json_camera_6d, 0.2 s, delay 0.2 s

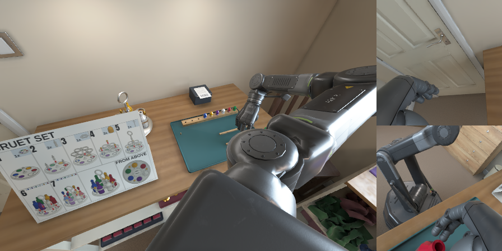R 273 35 659, 12 75 64, -64 56 -53, 33, tips 15 23 124, 24 71 125, 7 71 125, -10 40 66, -22 40 59. L -582 33 151, -2 68 73, 81 44 -39, 96, tips 15 12 123, 21 -106 124, 4 -106 125, -13 -107 122, -28 -104 102. Base. Head -54 46. Camera 604, 2 -68 -73
{"right": {"position": [0.273, 0.035, 0.659], "rotation": [0.762, 0.344, -0.549, -0.636, 0.559, -0.533], "gripper": 0.033, "thumb": [0.015, 0.023, 0.124], "index": [0.024, 0.071, 0.125], "middle": [0.007, 0.071, 0.125], "ring": [-0.010, 0.040, 0.066], "little": [-0.022, 0.040, 0.059]}, "left": {"position": [-0.582, 0.033, 0.151], "rotation": [0.587, -0.585, 0.559, 0.809, 0.440, -0.389], "gripper": 0.096, "thumb": [0.015, 0.012, 0.123], "index": [0.021, -0.106, 0.124], "middle": [0.004, -0.106, 0.125], "ring": [-0.013, -0.107, 0.122], "little": [-0.028, -0.104, 0.102]}, "base": [0.000, 0.000, 0.000], "head": [-0.943, 0.807]}

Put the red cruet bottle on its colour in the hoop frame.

{"right": {"position": [0.272, 0.035, 0.660], "rotation": [0.762, 0.344, -0.548, -0.636, 0.559, -0.533], "gripper": 0.023, "thumb": [0.015, 0.028, 0.124], "index": [0.024, 0.067, 0.125], "middle": [0.007, 0.066, 0.125], "ring": [-0.010, 0.040, 0.066], "little": [-0.022, 0.040, 0.059]}, "left": {"position": [-0.582, 0.033, 0.151], "rotation": [0.587, -0.585, 0.559, 0.809, 0.441, -0.389], "gripper": 0.096, "thumb": [0.015, 0.012, 0.123], "index": [0.021, -0.106, 0.124], "middle": [0.004, -0.106, 0.125], "ring": [-0.013, -0.107, 0.122], "little": [-0.028, -0.104, 0.102]}, "base": [0.000, 0.000, 0.000], "head": [-0.943, 0.807]}
